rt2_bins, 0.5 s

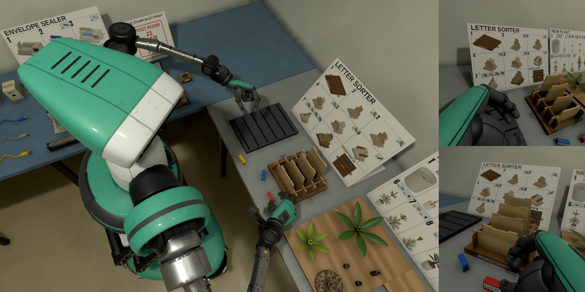R 411 -205 62, 22 57 -79, 96 1 27, 25, tips 15 27 124, 23 66 125, 6 67 125, -10 40 66, -21 40 59. L 472 115 193, -11 -70 -70, -99 16 0, 19, tips 15 -30 124, 24 -64 125, 6 -64 126, -10 -41 66, -21 -39 59. Base. Camera 86 -406 1058, 21 44 -87, 89 -46 -2

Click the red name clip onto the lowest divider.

0 127 126 126 130 129 124 188 128 128 128 128 128 128 128 128 128 128 128 128 128 128 128 128 128 128 128 128 128 205 128 128 128 128 128 128 128 128 128 128 128 128 128 128 128 128 128 128
